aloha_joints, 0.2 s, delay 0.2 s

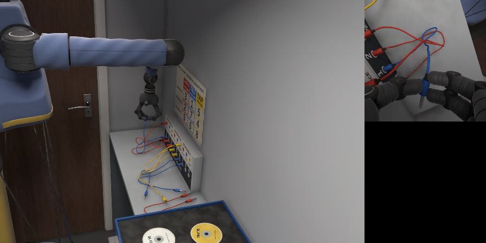R joints 89 13 -112 94 -64 -2 29, 719 80 183, -1 8 -100, -78 63 6, 5, tips 0 -15 158, 15 13 160, -15 13 160. Torso joints 946. Base. Camera -65 -1661 1144, 45 77 -45, 88 -48 6
[1.548, 0.232, -1.952, 1.640, -1.111, -0.026, 0.511, 0.04, 0.000, -0.015, 0.158, 0.015, 0.013, 0.160, -0.015, 0.013, 0.160, 0.946, 0.000, 0.000, 0.000]

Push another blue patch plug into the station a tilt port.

[1.495, 0.372, -1.872, 1.721, -1.101, -0.134, 1.043, 0.00, 0.000, -0.008, 0.154, 0.015, 0.006, 0.157, -0.015, 0.006, 0.157, 0.943, 0.000, 0.000, 0.000]
